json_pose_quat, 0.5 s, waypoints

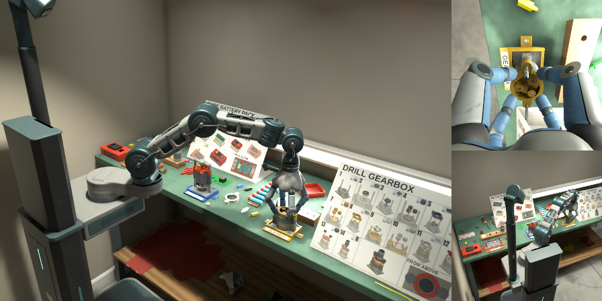R 390 -577 84, 0 0 -100, 72 -70 0, 51, tips 0 -34 157, 35 0 157, 0 35 157, -35 0 157. Base. Camera -574 -1098 791, 70 58 -41, 64 -77 1
{"arm": {"position": [0.390, -0.577, 0.084], "rotation": [0.001, -0.922, -0.388, -0.001], "gripper": 0.051, "thumb": [0.000, -0.034, 0.157], "index": [0.035, 0.000, 0.157], "middle": [0.000, 0.035, 0.157], "ring": [-0.035, 0.000, 0.157]}, "base": [0.000, 0.000, 0.000]}

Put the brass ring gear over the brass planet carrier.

{"arm": {"rotation": [0.000, -0.922, -0.387, -0.001], "gripper": 0.061, "thumb": [0.000, -0.041, 0.158], "index": [0.041, 0.000, 0.158], "middle": [0.000, 0.042, 0.158], "ring": [-0.041, 0.000, 0.158]}}
